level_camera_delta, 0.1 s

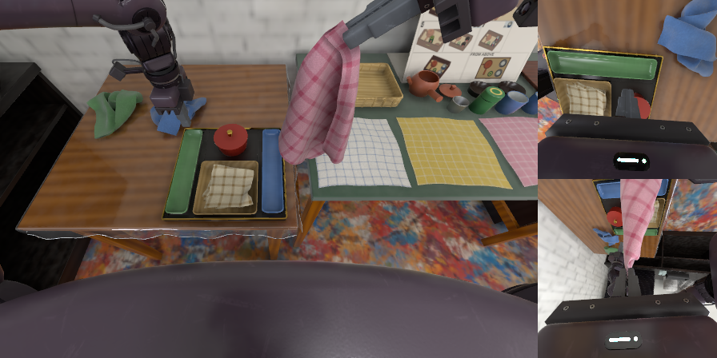R 104 134 279, -70 68 22, -9 22 -97, 2. L -218 408 408, 0 100 0, 1 0 100, 0. Base. Head 0 60. Camera 1249, 0 87 50, 100 0 0

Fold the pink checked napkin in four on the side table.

R499500499500500500501 L499500499500500500500 B499565501
